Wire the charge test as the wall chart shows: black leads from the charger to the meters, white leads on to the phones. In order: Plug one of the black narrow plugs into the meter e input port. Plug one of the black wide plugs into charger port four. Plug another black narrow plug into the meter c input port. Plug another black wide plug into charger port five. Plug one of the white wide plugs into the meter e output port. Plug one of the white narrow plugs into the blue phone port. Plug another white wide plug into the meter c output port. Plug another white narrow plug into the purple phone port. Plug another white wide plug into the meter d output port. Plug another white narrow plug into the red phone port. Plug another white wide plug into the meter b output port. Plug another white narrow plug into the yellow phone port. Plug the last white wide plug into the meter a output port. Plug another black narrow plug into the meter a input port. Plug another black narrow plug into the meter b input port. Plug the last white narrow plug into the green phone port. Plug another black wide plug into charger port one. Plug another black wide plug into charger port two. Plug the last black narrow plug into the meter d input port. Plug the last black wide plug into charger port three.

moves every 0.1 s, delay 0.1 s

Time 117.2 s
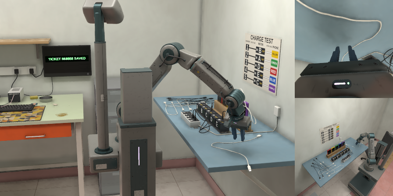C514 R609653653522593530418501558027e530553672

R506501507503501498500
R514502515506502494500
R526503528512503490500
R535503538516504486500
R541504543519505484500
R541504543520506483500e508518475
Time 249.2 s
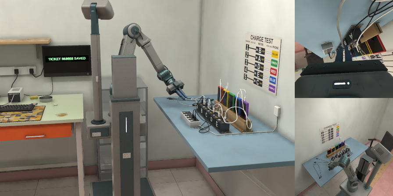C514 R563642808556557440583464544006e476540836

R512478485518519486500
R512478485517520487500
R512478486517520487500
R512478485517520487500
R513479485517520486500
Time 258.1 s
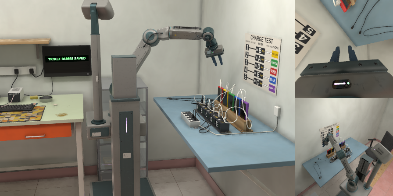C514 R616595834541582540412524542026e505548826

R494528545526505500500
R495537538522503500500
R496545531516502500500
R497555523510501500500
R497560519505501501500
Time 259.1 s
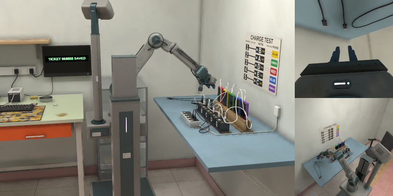C514 R612644862545559568416502554026e517558831

R498530508
R499514503
R500505502
hold
hold
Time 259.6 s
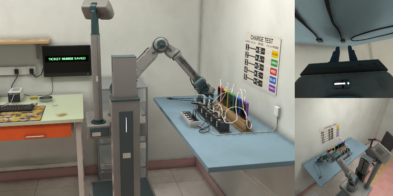C514 R612655865545558568416501554026e521562833

hold
R502502502500498500500
R504505505500496500500
R507510508500495500500
R508512510500495500500
R506513508
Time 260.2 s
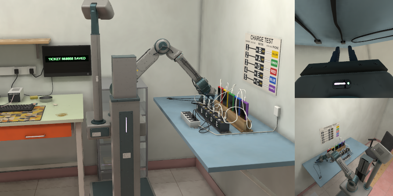C514 R614658868541558571413501549026e525567834

R504512505
R501509502
R501505501
R500503500
hold
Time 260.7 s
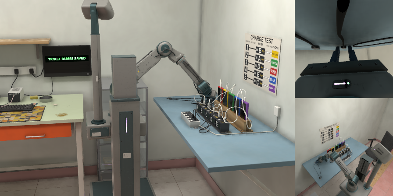C514 R615662869540557571412501548026e527569835

hold
R500502500500500500473
hold
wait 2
R500499500
R500493500
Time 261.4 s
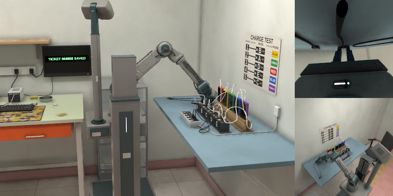C514 R615662869540557572412501548015e527569834

R498484499499500499500
R495474497498499498500
R489471493494496494500
R481471486489493490500
R472473481485490485500
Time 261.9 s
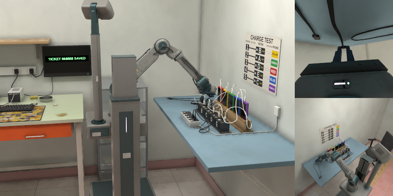C514 R613652867541559570411509545015e519561833

R467474477483488483500
R466477476482487483500
R467479476482486484500
R468481474481486484500
R471484469480486484500
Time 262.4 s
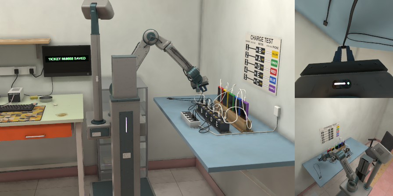C514 R597640855545566560412544518015e500546827

R474487464480485484500
R477492459480485485500
R480495457480485486500
R482496458480485487500
R482496457480485488500
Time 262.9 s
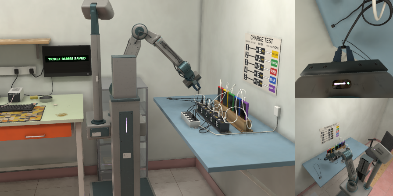C514 R585635836550572549428566478015e486539818

R481496456480484489500
R481496455480484489500
R482496457480484490500
R482498458480484490500
R481499457479483491500
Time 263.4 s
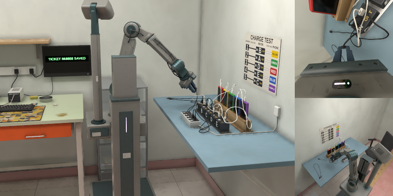C514 R575633814553576537453563438014e475536810

R480501455478483491500
R479504454478482492500
R479506456478482493500
R480507457479483494500
R480507458479483494500
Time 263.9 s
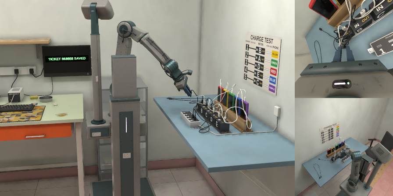C514 R564635790555580523487535407014e468534805

R479508457478482494500
R481509459479483495500
R486511464481485497500
R494515474486489498500
R504519486491493499500
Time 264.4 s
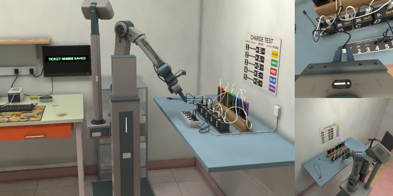C514 R556639772556582512514505401014e469535804

R509519495
R510515499
R506510501
hold
hold
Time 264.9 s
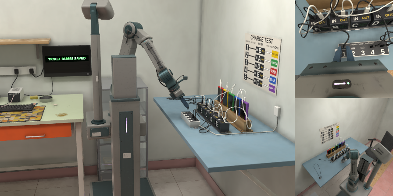C514 R560647770556582510517500402014e480537806

hold
hold
R499503501499500500500
R498506501
R498507501
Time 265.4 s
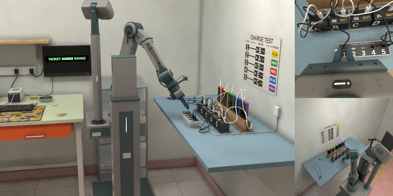C514 R559647771556582510518500402014e480537806

R499507500
R500507500
R500508500
R500508500
R500510500
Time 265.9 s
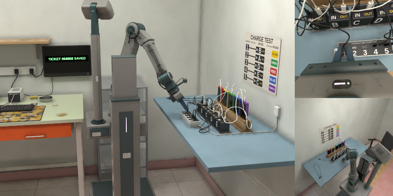C514 R559651771556582509517499402015e484538806

R500512500
R500513500
R500510500
R500509500499501502500
R500506500
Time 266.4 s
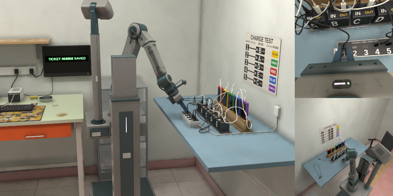C514 R559653771558581510518499402014e486538806

R500502500
R500499500
R500498500
R500497500
hold
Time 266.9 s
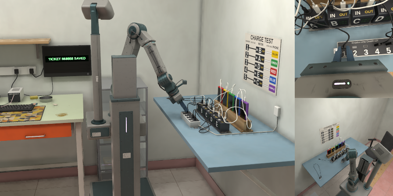C514 R559653771556582508517499401014e485538806

hold
R500497500500500499510
R500497500500500499509
hold
R496496500
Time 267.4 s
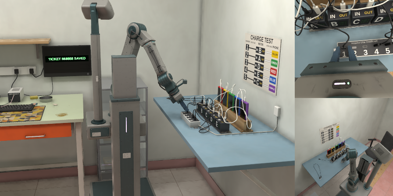C514 R559652770557582508517499401023e484538806

R493491499
R487480498
R483471499501500500503
R482461503502501501500
R484455508504503501500
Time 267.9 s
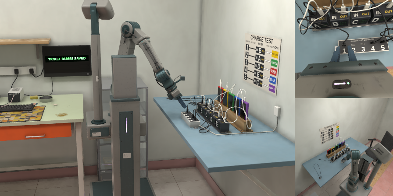C514 R554643770557582509516499401026e465534802

R490453516506507501500
R494456522510511501500e451503500
R502468526514516502500e475502507
R509482526518520503500e494500508
R514493525520522504500
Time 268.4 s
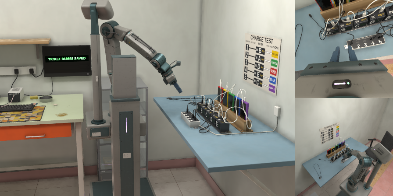C514 R551623780557581512499516401026e445535801

R515497523521522504500
R516498523521521503500
R516498522521521504500
R516499522521521504500
R516500522520521505500
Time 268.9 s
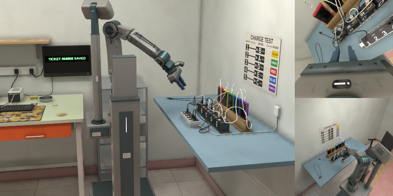C514 R558621791558579519462547420026e451534803

R517502522520521505500
R518503522520521505500
R518505522521520506500
R518505521521520506500
R519505521521520507500
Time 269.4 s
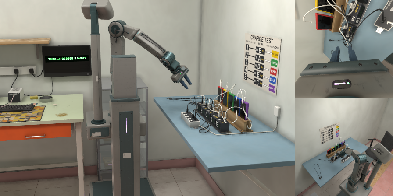C514 R567623802558577526434564460026e460534805

R519505521520520507500
R519505522520520507500
R519505522520520507500
R520507522521519508500
R521509522521519509500
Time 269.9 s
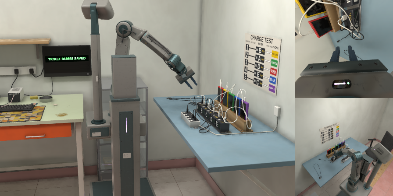C514 R577625813559574532421560508026e471535807

R523511522521519509500
R524512524521519509500
R526513525521519510500
R527513526521519511500
R528515525520518510500
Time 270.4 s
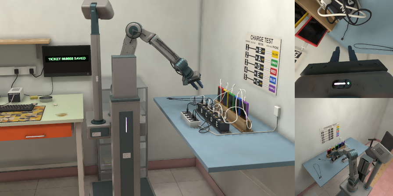C514 R589631825559571539423535553026e486538812

R529518524519517509500e534513506
R533525524515513507500
R537532524511509506500
R540537526508506504500
R539537525506505503500
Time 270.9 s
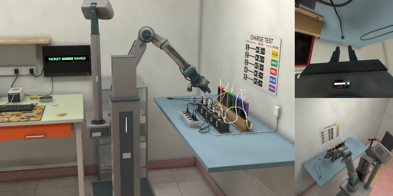C514 R605644837558568544435507575026e507548817

R531530519504504502500
R521520512502503501500
R510509505
hold
hold
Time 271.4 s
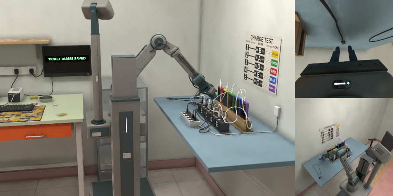C514 R617655845559567545439501579026e518556820

R500499500
hold
R502501501501499500500
R506503503501498500500
R511506506500497500500
R514511509499496500500
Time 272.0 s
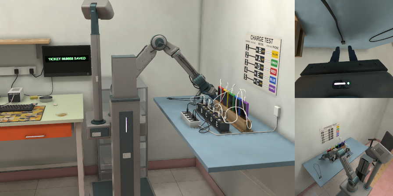C514 R619656846558567546437501578026e520558821

R514514510500496500500
R510516508
R505513504500499499500
R502508501
R501504500
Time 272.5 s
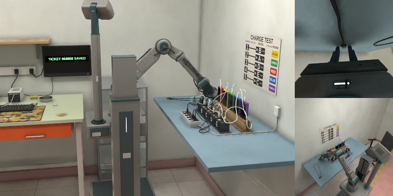C514 R623662849556567548434502575026e526564822

R500502500
R500502500
hold
hold
R500502500500500500473
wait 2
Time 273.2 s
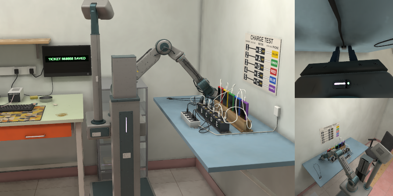C514 R623662849557566549434502575015e526564822

hold
R500499499
R500493499
R499484499499500500500
R496474500498498499500
R488470498494495496500
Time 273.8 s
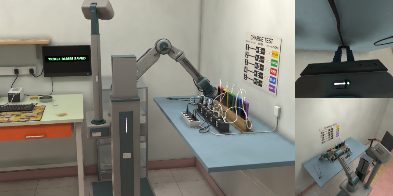C514 R623658849557567548434502575014e523561822

R478470496489491493500
R469471494484487490500
R464472493482484488500
R462474492481483487500
R463476492481483488500
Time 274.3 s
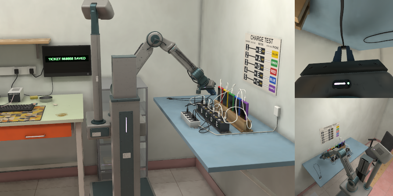C514 R610644846558568544423529557014e505547820

R465478489481484489500
R467480484480483489500
R469484476480482489500
R472488467479482489500
R475493461480483489500
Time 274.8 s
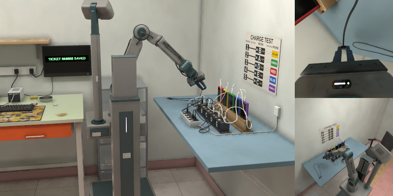C514 R593634838560570538421558518014e487539814

R476494461480483490500
R477495461480483491500
R477494460479482491500
R476494458479482491500
R475493457479481491500
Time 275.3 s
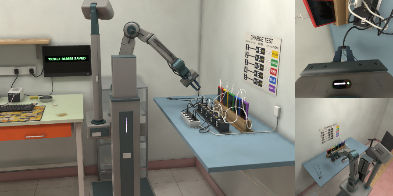C514 R581630818562572531434569472014e474535808

R476494459479482492500
R477495460479483492500
R479496460479483493500
R480498457479482493500
R482501455478481493500
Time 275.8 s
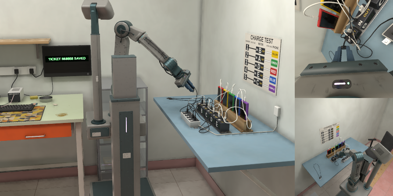C514 R570627797564573524458559431014e463534804

R484503454478481493500
R485504454478481494500
R486504455479482495500
R486507458479482495500
R487512460478482495500
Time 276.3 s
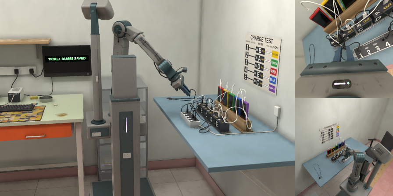C514 R562629774565574518491531406014e464534802

R489520466479483496500
R493527473482485496500
R499530483487489497500e531505492
R507528492492493498500e531507492
R510522498e526506495
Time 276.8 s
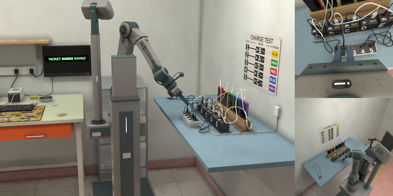C514 R558641761566574512516502401014e478537799

R510516502498499500500
R507509501
R503504501
hold
hold
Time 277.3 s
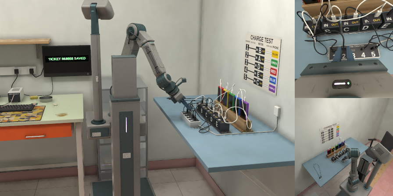C514 R562646761566575512518500402014e484538799

hold
R498503501
R496506502499501500500
R496507502
R498507501
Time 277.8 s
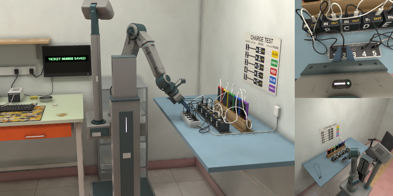C514 R561648761566575510517499401014e484538799

R500507500
R501508500
R500508500
R500510500
R500512500
